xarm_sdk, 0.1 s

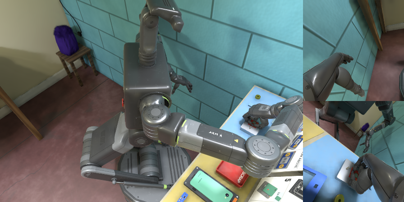R 479 -122 819, -2 3 -100, -69 72 3, 2, tips 18 34 106, 18 57 108, 6 45 64, -10 42 57, -21 41 52. L 238 325 610, 0 0 -100, -100 0 0, 96, tips 15 12 123, 21 -106 124, 4 -106 125, -13 -107 122, -28 -104 102. Base. Camera 51 -672 1688, -1 66 -75, 99 -8 -9
right.set_servo_cartesian([478.8, -122.5, 818.9, 178.1, 0.1, -136.4])
right.set_gripper_position(22)
right.move_thumb(17.7, 33.6, 106.4)
right.move_index(18.4, 57.3, 108.0)
right.move_middle(6.5, 44.8, 64.5)
right.move_ring(-9.8, 42.0, 57.4)
right.move_little(-21.5, 41.0, 52.3)
left.set_servo_cartesian([238.3, 324.7, 610.4, 179.9, -0.1, -89.9])
left.set_gripper_position(850)
left.move_thumb(15.0, 12.0, 123.1)
left.move_index(21.1, -105.7, 124.2)
left.move_middle(4.0, -106.2, 125.3)
left.move_ring(-12.6, -106.9, 121.6)
left.move_little(-28.2, -104.4, 102.2)
base.move(0.0, 0.0, 0.0)

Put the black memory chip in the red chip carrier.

right.set_servo_cartesian([479.1, -122.8, 820.7, 180.1, 0.2, -136.4])
right.set_gripper_position(0)
right.move_thumb(17.3, 36.9, 104.6)
right.move_index(19.3, 52.4, 105.3)
right.move_middle(6.5, 44.9, 64.5)
right.move_ring(-9.9, 42.2, 57.1)
right.move_little(-20.6, 40.2, 52.9)
left.set_servo_cartesian([238.5, 324.8, 610.4, 179.9, -0.2, -89.9])
base.move(-0.1, 0.0, 0.0)
